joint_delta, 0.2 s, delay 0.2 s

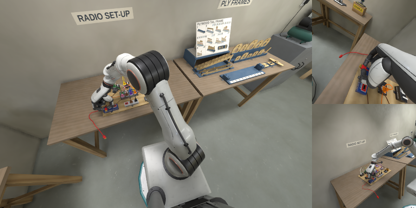R joints -27 32 93 -116 -68 105, 505 389 69, -15 -1 -99, -11 99 0, 2, tips 24 50 154, 26 83 156, 9 64 89, -14 61 79, -31 59 72. Torso joints 508. Base. Camera 12 140 714, 57 -15 -81, -25 -97 0

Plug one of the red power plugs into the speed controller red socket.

R482447522505498494498t501508496i501493497m500500500r500500500l501500500 B500500500
